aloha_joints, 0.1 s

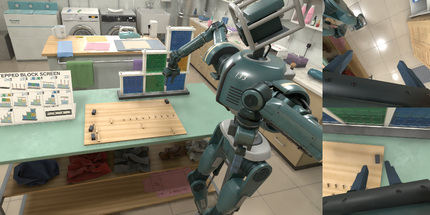R joints 54 119 -94 111 -99 47 70, 182 -615 165, 7 -20 -98, -95 -31 0, 40. L joints 124 89 -94 144 -65 106 -156, 238 302 373, 0 -1 -100, 57 82 -1, 110. Torso joints 480. Base. Camera 623 739 855, -24 -81 -53, -97 24 7
[2.157, 1.545, -1.646, 2.506, -1.134, 1.848, -2.720, 1.00, 0.951, 2.083, -1.632, 1.933, -1.736, 0.812, 1.228, 0.37, 0.480, 0.000, 0.000, 0.000]

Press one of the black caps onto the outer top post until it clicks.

[2.157, 1.545, -1.646, 2.507, -1.135, 1.848, -2.720, 1.00, 0.927, 1.960, -1.728, 1.860, -1.805, 0.729, 1.421, 0.37, 0.480, 0.000, 0.000, 0.000]
